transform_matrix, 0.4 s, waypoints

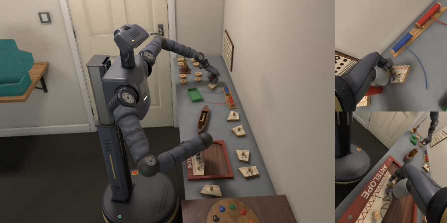R 415 -160 820, -1 1 -100, -29 96 1, 12, tips 15 27 124, 15 65 126, 6 44 71, -10 41 64, -22 39 56. L 460 632 814, 0 0 -100, -100 -1 0, 0, tips 15 -36 123, 17 -58 125, 6 -44 67, -10 -40 59, -21 -39 53. Base. Camera 527 -1388 1976, -17 80 -57, 98 17 -5
right matrix: -0.956 -0.295 -0.010 0.415 -0.295 0.956 0.011 -0.160 0.006 0.013 -1.000 0.820; gripper: 0.012; thumb: 0.015 0.027 0.124; index: 0.015 0.065 0.126; middle: 0.006 0.044 0.071; ring: -0.010 0.041 0.064; little: -0.022 0.039 0.056
left matrix: 0.006 -1.000 0.003 0.460 -1.000 -0.006 -0.002 0.632 0.003 -0.003 -1.000 0.814; gripper: 0.000; thumb: 0.015 -0.036 0.123; index: 0.017 -0.058 0.125; middle: 0.006 -0.044 0.067; ring: -0.010 -0.040 0.059; little: -0.021 -0.039 0.053
base: 0.000 0.000 0.000

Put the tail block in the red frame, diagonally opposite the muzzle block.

right matrix: -0.981 -0.195 -0.003 0.451 -0.195 0.981 0.004 -0.167 0.003 0.004 -1.000 0.868; gripper: 0.014; thumb: 0.015 0.025 0.124; index: 0.015 0.067 0.126; middle: 0.006 0.043 0.074; ring: -0.010 0.041 0.066; little: -0.021 0.039 0.059
left matrix: 0.035 -0.999 0.004 0.463 -0.999 -0.035 -0.003 0.603 0.003 -0.004 -1.000 0.870; thumb: 0.016 -0.044 0.121; index: 0.018 -0.049 0.122; middle: 0.006 -0.044 0.063; ring: -0.010 -0.042 0.057; little: -0.021 -0.041 0.051
